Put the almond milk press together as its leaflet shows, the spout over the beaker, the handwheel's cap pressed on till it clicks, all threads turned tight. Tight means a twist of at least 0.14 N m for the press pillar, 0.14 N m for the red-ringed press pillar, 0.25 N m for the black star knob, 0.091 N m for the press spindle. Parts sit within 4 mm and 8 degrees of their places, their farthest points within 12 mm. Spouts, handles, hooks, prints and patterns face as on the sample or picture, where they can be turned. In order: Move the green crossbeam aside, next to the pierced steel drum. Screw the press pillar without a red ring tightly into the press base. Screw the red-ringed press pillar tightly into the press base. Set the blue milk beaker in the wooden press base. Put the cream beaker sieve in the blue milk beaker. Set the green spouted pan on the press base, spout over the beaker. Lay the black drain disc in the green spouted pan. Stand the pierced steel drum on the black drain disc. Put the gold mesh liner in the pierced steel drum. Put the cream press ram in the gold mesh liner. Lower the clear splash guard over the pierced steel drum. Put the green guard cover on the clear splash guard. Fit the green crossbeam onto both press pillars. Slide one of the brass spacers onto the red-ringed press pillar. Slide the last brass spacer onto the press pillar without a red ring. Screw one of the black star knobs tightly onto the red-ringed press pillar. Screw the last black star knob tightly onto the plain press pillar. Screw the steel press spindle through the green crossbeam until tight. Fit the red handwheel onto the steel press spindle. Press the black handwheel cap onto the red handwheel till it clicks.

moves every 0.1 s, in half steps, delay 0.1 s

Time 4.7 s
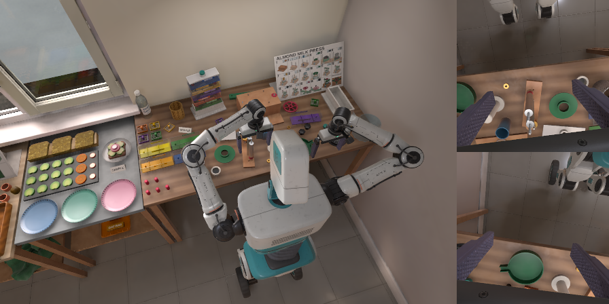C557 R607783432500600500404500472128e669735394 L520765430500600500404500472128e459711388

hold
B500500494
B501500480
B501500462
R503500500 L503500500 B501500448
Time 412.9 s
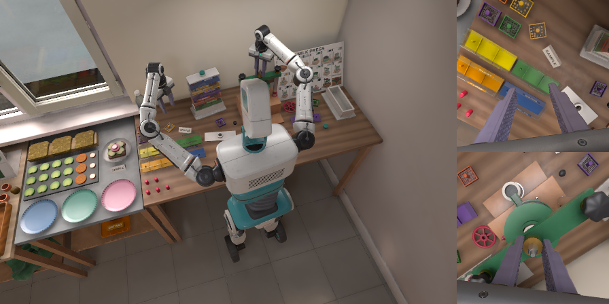C557 R535770559500600500418500558030e582728506 L408772503500600500557500582053e406727431

R500500500499604501500
R500500500500604500500
R500500500500604500500
R500500500499604501500
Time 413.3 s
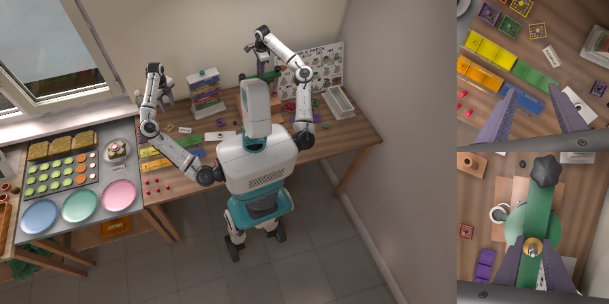C557 R535770559500600500493500600030e582726505 L408772503500600500557500582053e406726431

R500500500500602500500
R500500500500602500500
R500500500500604500500e500490492
R501500499500604500500
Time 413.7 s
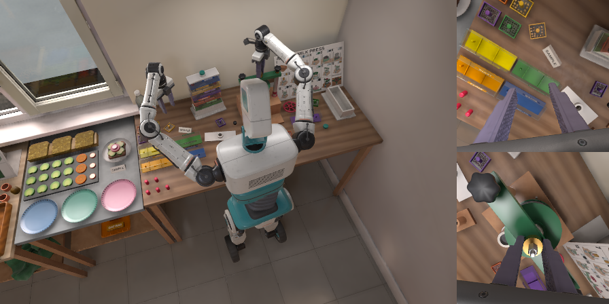C557 R535770559500600500558500582030e581725504 L408772503500600500557500582053e406727431

R500500500500604500500
R500500500500604500500
R500500500501604501500
R500500500500604500500
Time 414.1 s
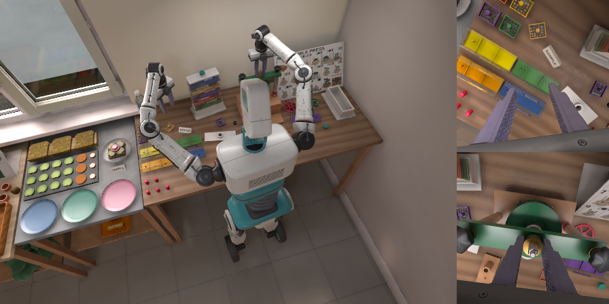C557 R535770559500600500599500517030e581723503 L408772503500600500557500582053e406727431

R500500500500604500500
R499500499501604501500e502486493
R499500499500604500500
R499500499500602500500
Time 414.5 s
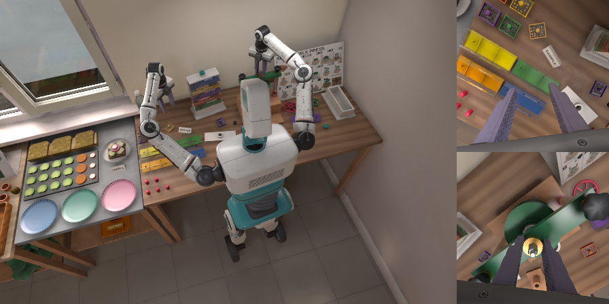C557 R535770559500600500581500442030e581722502 L408772503500600500557500582053e406727431

R499500499500602500500
R500500500500604500500
R500500500500604500500
R499500499500598500500e495486491
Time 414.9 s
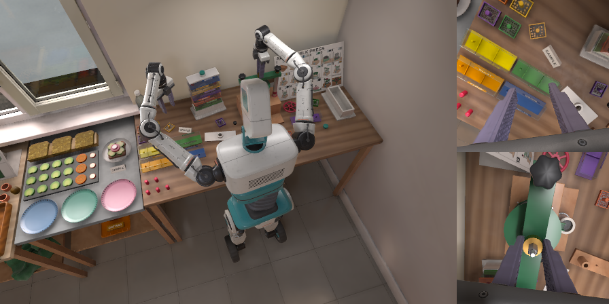C557 R536770559500600500517500401030e580720501 L408772503500600500557500582053e406727431

R499500499500572500500
R500500500500544500500
R500500500500530500500
R500500500500532500500
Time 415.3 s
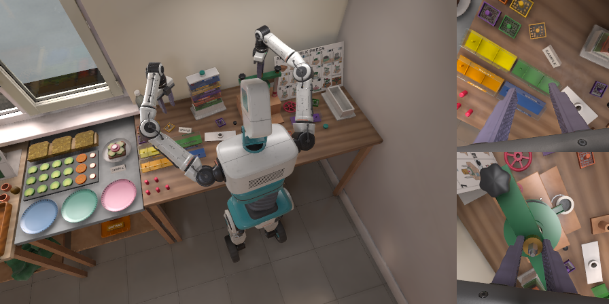C557 R535771559500600500463500407030e580718500 L408772503500600500557500582053e406727431

R500500500500534500500
R501500499499532499500
R501500499499532499500
R500500500500530500500
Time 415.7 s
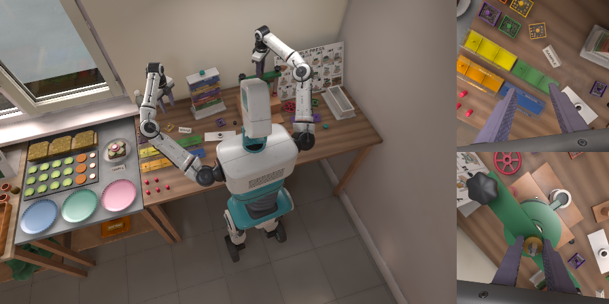C557 R535771559500600500447500415030e579718500 L408772503500600500557500582053e406727431

R500500500500522500500
hold
hold
R500500500500506500515
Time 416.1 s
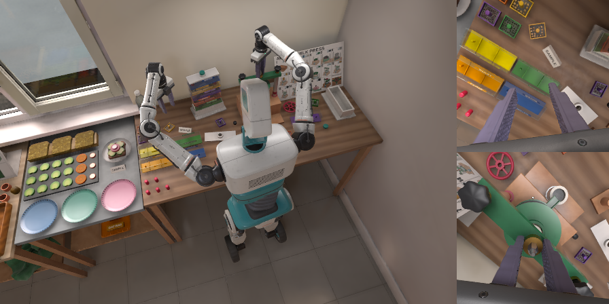C557 R535771559500600500438500422030e579717500 L408772503500600500557500582053e406727431

hold
hold
hold
hold
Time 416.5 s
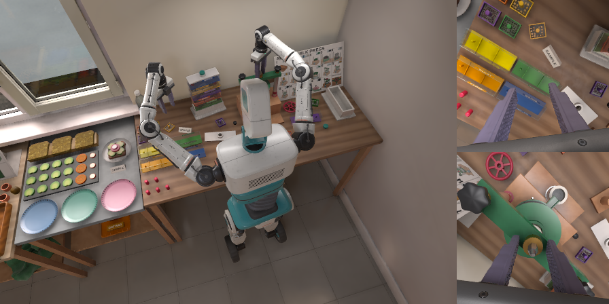C557 R535771559500600500436500423045e579717500 L408772503500600500557500582053e406727431

hold
R500480500500496500500
R500458500500490500500
R499440499500484500500
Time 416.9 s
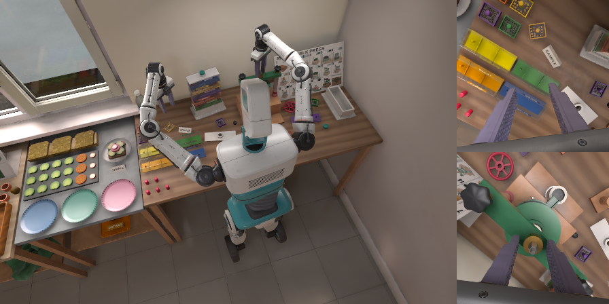C557 R535768559500600500438500422045e578717499 L408772503500600500557500582053e406727431

R506436500500482500500
R534450501
R565470503500498500540
R589488505500500500540
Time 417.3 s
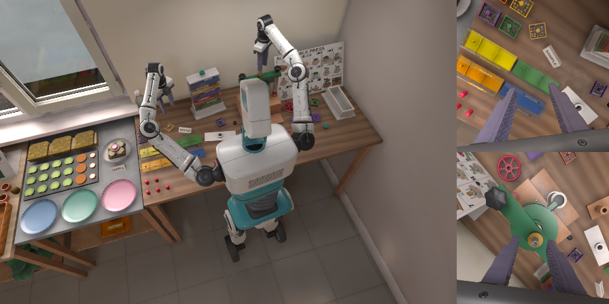C557 R540756559500600500445500416045e574716498 L408772503500600500557500582053e406727431

R597504506500500500540
R596526504500502500540
R590548504500502500540
R580564505500500500540
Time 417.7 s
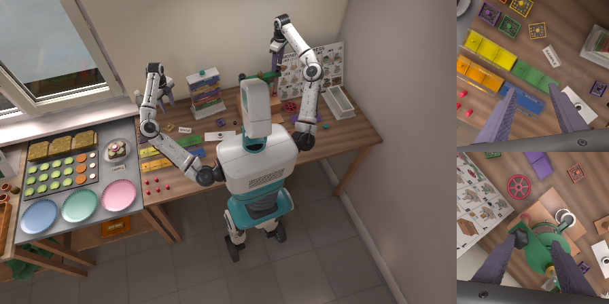C557 R563760560500600500444500417081e595716496 L408772503500600500557500582053e406727431

R572572504499500499535
R565580503
R558584501e565542494
R551588502e562556500
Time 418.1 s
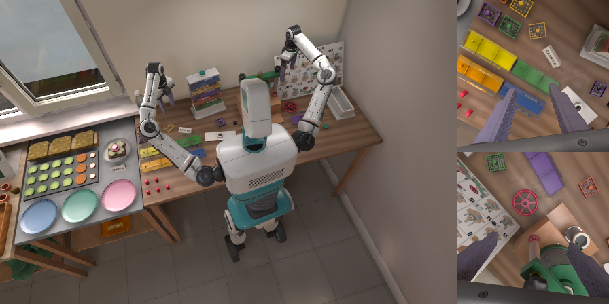C557 R576775561500600500444500417116e607721495 L408772503500600500557500582053e406727431

R544592503500502500500e554556499
R535596503e544556500
R528598501e538556500
R523600501e533556500
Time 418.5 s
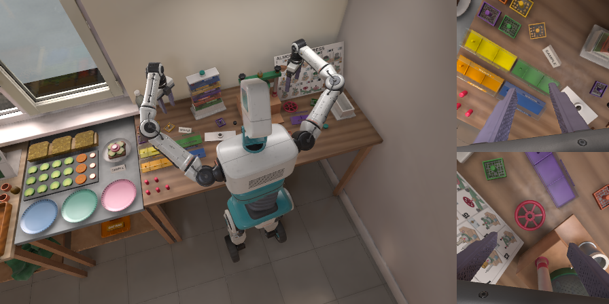C557 R585796561500600500444500417116e618733495 L408772503500600500557500582053e406727431

R518600502e524550500
R514602501e515542502
R508602500e510534502
R504592499
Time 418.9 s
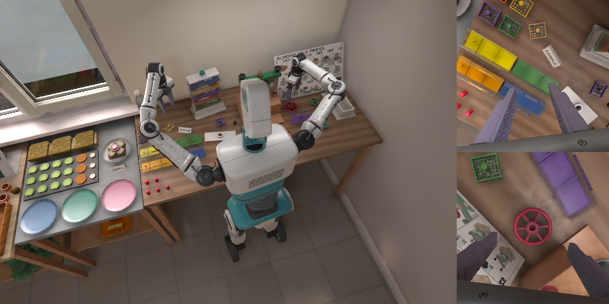C557 R589818561500600499444500417116e624744495 L408772503500600500557500582053e406727431

R501580499
R500560500e503528503
R500540500e503526503
R500518500
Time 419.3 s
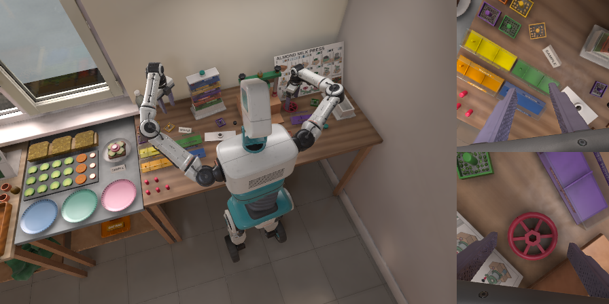C557 R589834561500600499444500417116e624750497 L408772503500600500557500582053e406727431

hold
hold
hold
R500520500
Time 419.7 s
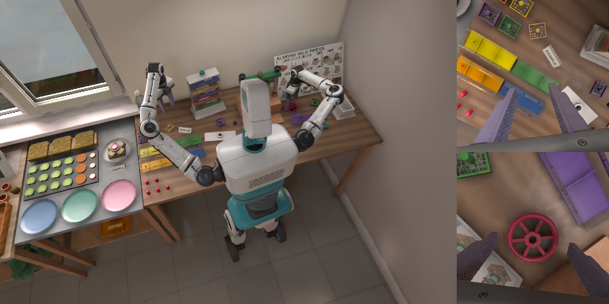C557 R589836561500600500444500417116e624752497 L408772503500600500557500582053e406727431

R499538501501500501500
R499542501
R500534500
R500520500
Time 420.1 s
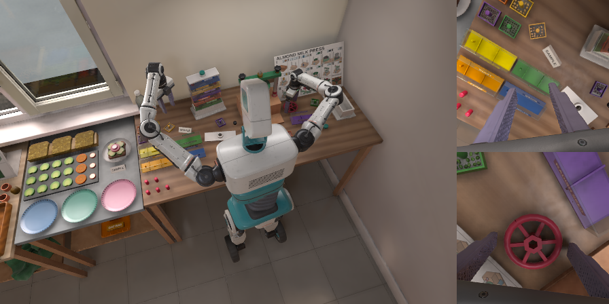C557 R589843561500600500444500417116e624754498 L408772503500600500557500582053e406727431

hold
hold
R501498499500500500476
hold
R500500500
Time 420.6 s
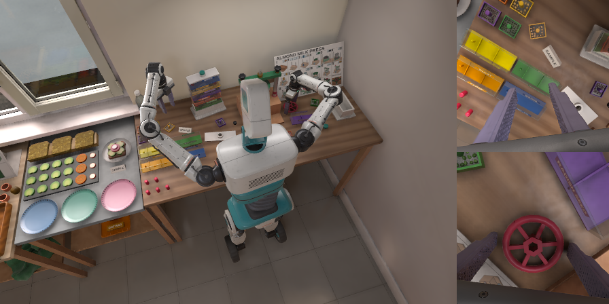C557 R589844561500600500444500417116e623755498 L408772503500600500557500582053e406727431

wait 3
R500500500500500500492
hold
hold
R500490500
R500474500
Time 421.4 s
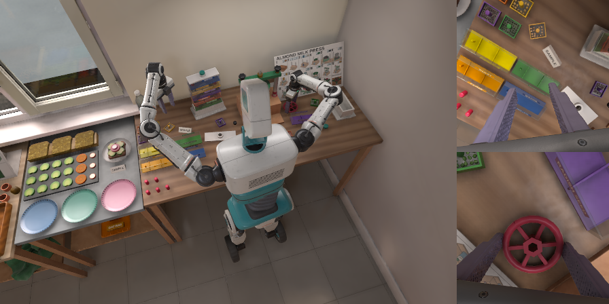C557 R589844561500600500444500417098e623755498 L408772503500600500557500582053e406727431

R499442499
R496416496500498500500
R491400490500494500500
R485394484499490499500e505462487
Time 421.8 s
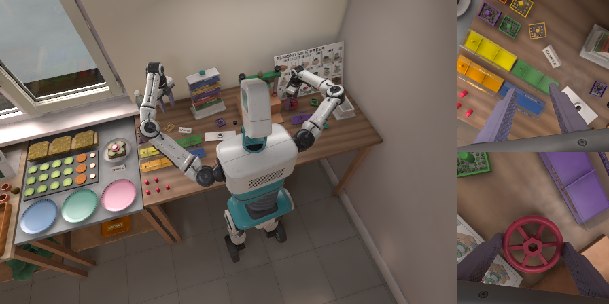C557 R589833561499600501444500417098e625752496 L408772503500600500557500582053e406727431

R481394479499488499500e500458489
R477396475499486499500e499466490
R474398469499482499500e498470491
R470398468499480501500e496470493
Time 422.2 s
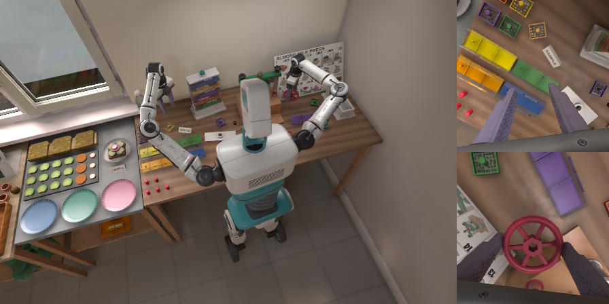C557 R585810557500600501452501412098e626744493 L408772503500600500557500582053e406727431

R468400465499480501500e492466494
R466404460499478499500e487464495
R463404460499476499500e483462496
R461404460500476500500e479460498
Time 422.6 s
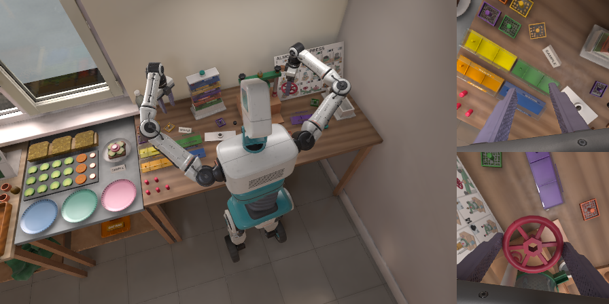C557 R577785548500600500469500405098e624734492 L408772503500600500557500582053e406726431

R456406464500474500500e469450496
R452408471500470500500e459440494
R443410482499464501500e444432495
R434416493500460500500e429438503
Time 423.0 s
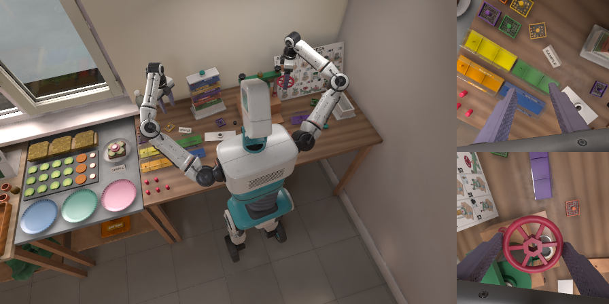C557 R569767541500600501486501401098e618726491 L408772503500600500557500582053e406727431

R424432515500456500500e413456518
R416452539500452500500e395472528
R417478560500450500500
R419498572503452500500
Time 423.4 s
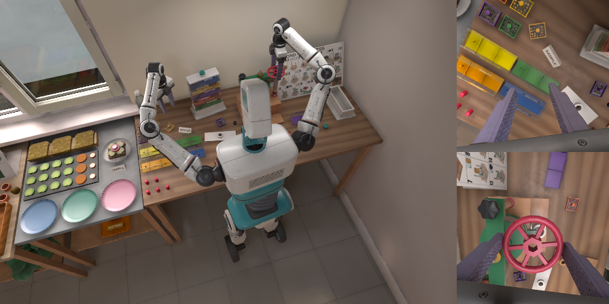C557 R552751544500600499520499402098e599715494 L408771503500600500557500582053e406726431

R429512568503458500500
R442522558503468500500
R466530534503482500500
R491530514
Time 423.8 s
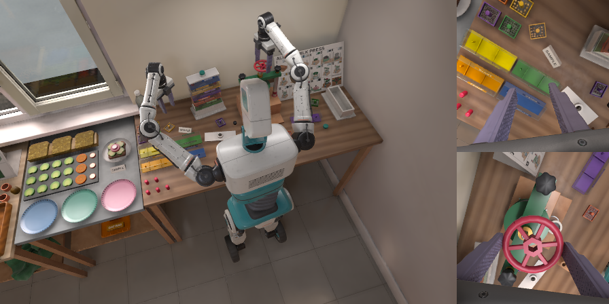C557 R537753558500600499550499413098e572719500 L408772503500600500557500582053e406726431

R504518502
hold
hold
hold
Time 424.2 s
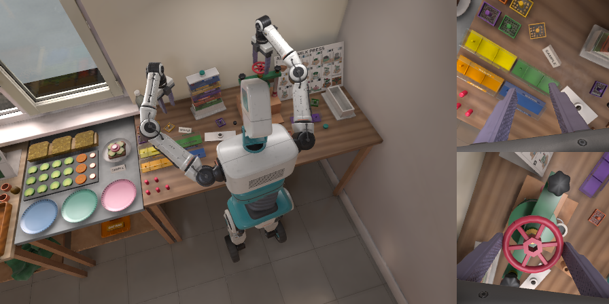C557 R536757559500600500552500415098e574720501 L409771503500600500557500582053e406726431

hold
R501502501
R500504503
R500506503
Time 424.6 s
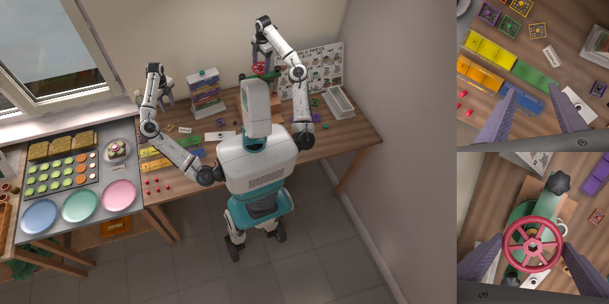C557 R536757559500600500552500414098e574720502 L408772503500600500557500582053e406726431

R500506500500498500500
R500508500
R500508500
R500510500
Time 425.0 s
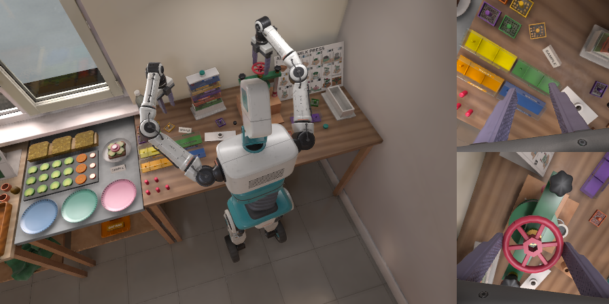C557 R535759559500600500553500415098e575721502 L408772503500600500557500582053e406726431

R500510500
R500510500
R500510500
R500510500
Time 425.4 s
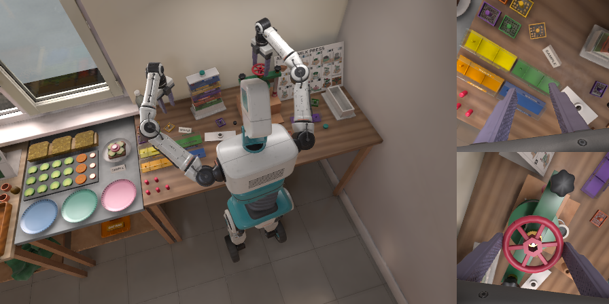C557 R535761559500600500552500415098e576721502 L408772503500600500557500582053e406726431

R500510500
R500510500
R500512500
R500512500
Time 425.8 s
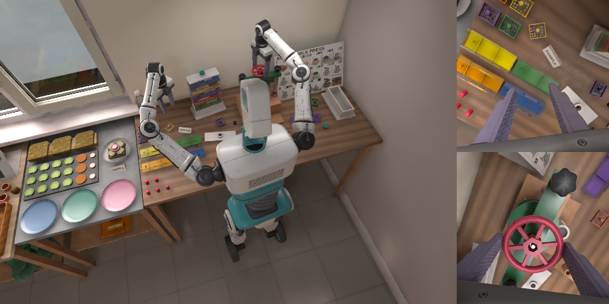C557 R535764559500600500553500415098e578722503 L408772503500600500557500582053e406726431

R500510500
R500510500
R500510500
hold
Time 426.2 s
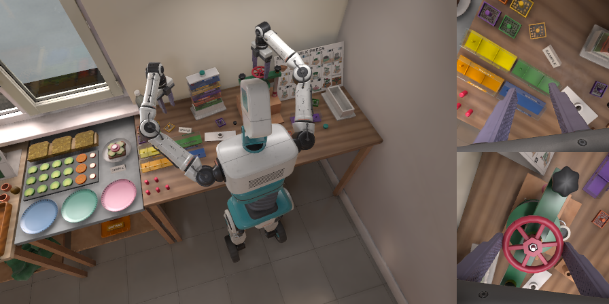C557 R535766559500600500552500415098e579723503 L408772503500600500557500582053e406726431

hold
R500502500499500499515
R500500500
hold
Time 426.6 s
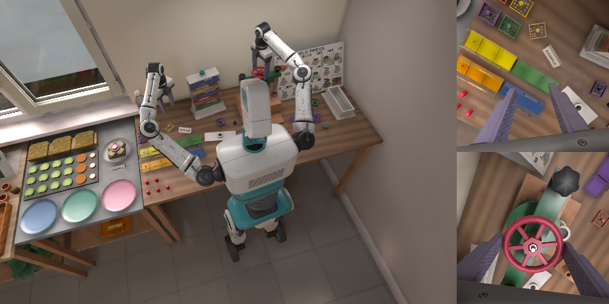C557 R535766559500600500552500415098e579723503 L408772503500600500557500582053e406726431

hold
hold
hold
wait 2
R500466500
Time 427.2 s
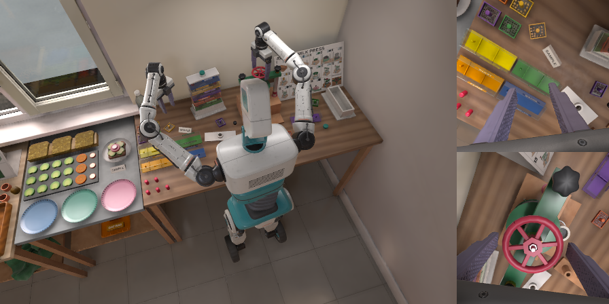C557 R535766559500600500553500415113e579723503 L408772503500600500557500582053e406726431

R497434497500502500500
R487430477501506501500
R476450457500512500500
R467478435500518500500
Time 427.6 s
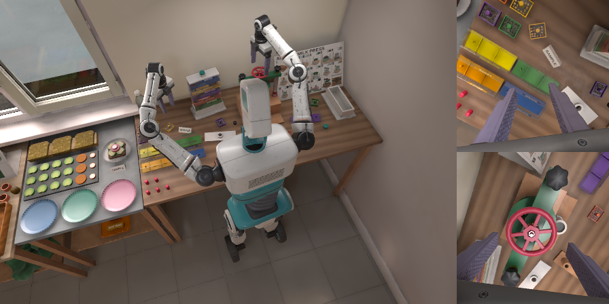C557 R533754556500600500550500413113e573719501 L408772503500600500557500582053e406726431

R455506419500522500460
R443520420500526500460e525482485
R429524432499528501460
R414526448497526500500
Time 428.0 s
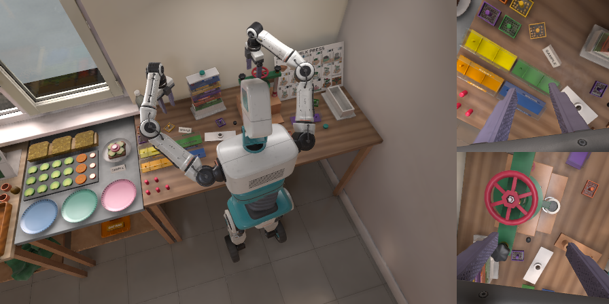C557 R523755540500600501533501406113e579715498 L409772503500600500557500582053e406727431

R408528465497524500500
R414546481499522501460
R428564490501518501468
R449582495501512501500
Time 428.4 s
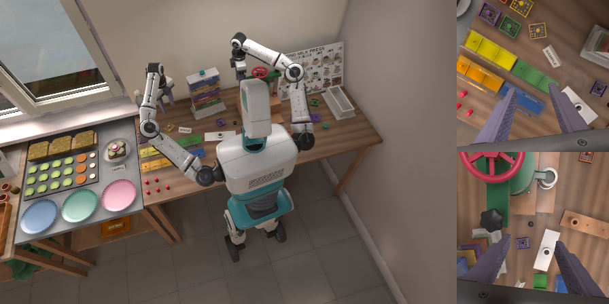C557 R504764533500600500516500401073e568715497 L408772503500600500557500582053e406727431

R466594496499508501500
R479600498499504501500
R487602498501502501500
R494602500501502501500
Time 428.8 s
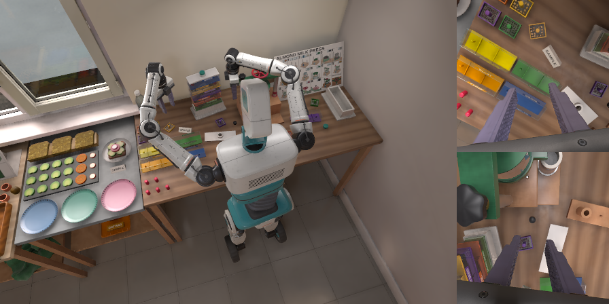C557 R497785533500600500511500401041e565721501 L408772503500600500557500582053e406727431

R497602500
R499602501e502532517
R499602501
R500600500
